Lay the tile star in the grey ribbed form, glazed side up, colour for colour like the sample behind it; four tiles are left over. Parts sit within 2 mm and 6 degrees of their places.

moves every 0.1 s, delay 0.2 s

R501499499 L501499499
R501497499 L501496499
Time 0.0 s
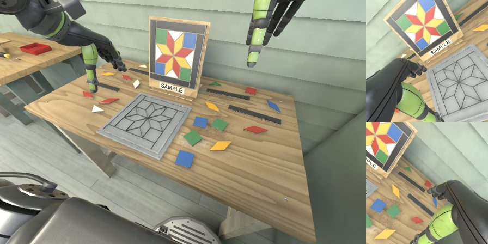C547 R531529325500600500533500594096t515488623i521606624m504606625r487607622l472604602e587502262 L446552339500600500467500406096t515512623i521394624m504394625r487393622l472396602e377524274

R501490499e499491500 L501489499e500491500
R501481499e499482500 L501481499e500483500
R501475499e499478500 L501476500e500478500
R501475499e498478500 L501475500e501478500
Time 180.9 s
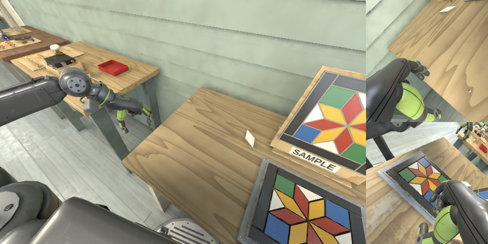C547 R631591248495599489406499533029t516517607i516577608m506543574r490540566l479539560e623555185 L454598335506599490414500449071t515496624i524410625m506410625r491459566l478460560e373555282

hold
hold
hold
hold
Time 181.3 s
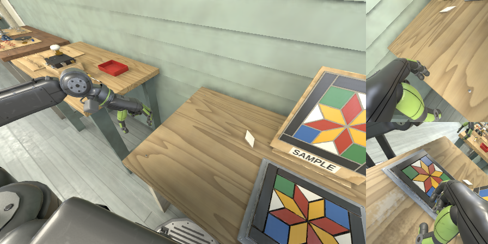C547 R633591246496599489406500533029t516517607i516577608m506543574r490540566l479539560e623555184 L454599335506599490414500449071t515496624i524410625m506410625r491459566l478460560e373555282

hold
R499499501
hold
R499499501
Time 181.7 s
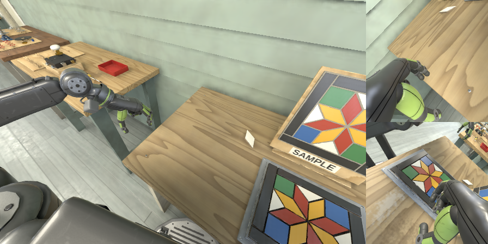C547 R633591246496599489406500533029t516517607i516577608m506543574r490540566l479539560e623555184 L454599335506599490414500449071t515496624i524410625m506410625r491459566l478460560e373555282

hold
hold
hold
hold
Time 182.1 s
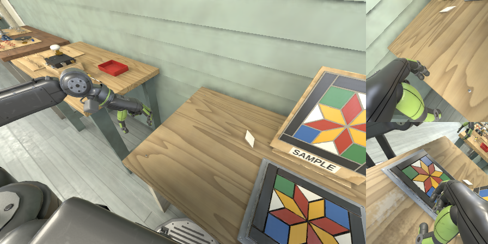C547 R633591247496599489406500533029t516517607i516577608m506543574r490540566l479539560e623555185 L454599335506599490414500449071t515496624i524410625m506410625r491459566l478460560e373555282

done
